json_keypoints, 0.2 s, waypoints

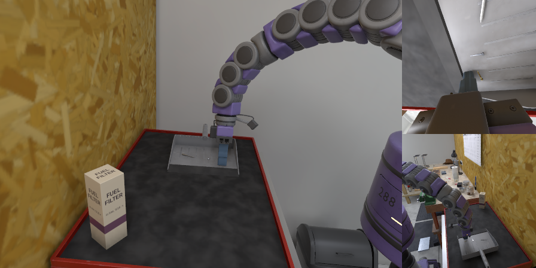R 524 -290 20, 2 19 -98, -21 -96 -19, 0. Camera 703 461 427, -13 -92 -38, -99 11 6
{"arm": {"points": [521.3, -312.6, 137.6, 526.1, -280.1, 21.8, 522.0, -299.3, 17.9]}}

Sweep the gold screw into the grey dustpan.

{"arm": {"points": [525.3, -292.2, 142.2, 527.5, -275.5, 23.0, 523.4, -295.0, 21.9]}}
